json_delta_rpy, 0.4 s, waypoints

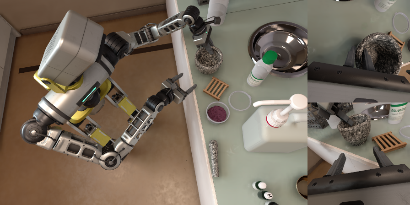R 333 340 61, 13 93 -33, 99 -14 0, 75. L 334 538 73, 56 9 -82, 34 -93 13, 19. Camera 586 -52 968, -32 22 -92, 77 62 -12

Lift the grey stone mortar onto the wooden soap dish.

{"right": {"position": {"x": 0.7, "y": 3.5, "z": -0.9}}, "left": {"position": {"x": 6.2, "y": -45.2, "z": 0.8}, "rotation": {"roll": -1.2, "pitch": -0.3, "yaw": -9.9}, "grip": 0.00}}
